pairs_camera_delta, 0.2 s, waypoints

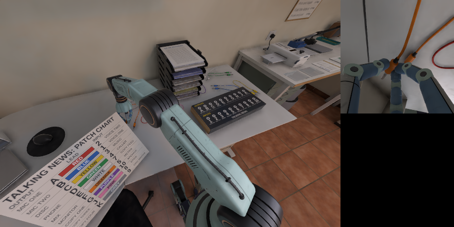R -271 45 733, 1 79 61, 100 -2 1, 7, tips 0 -23 146, 4 1 146, -7 1 148. Base. Camera 1393, 0 -62 -79

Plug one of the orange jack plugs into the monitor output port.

position x=+15 y=-24 z=-40 rotation rx=-1.0 ry=-1.4 rz=-0.2 grip=+4 thumb thumb_x=+0 thumb_y=+11 thumb_z=-4 index index_x=-15 index_y=-8 index_z=-10 middle middle_x=+19 middle_y=-9 middle_z=-12 | base forward=+0 left=+0 turn_left=+0.0
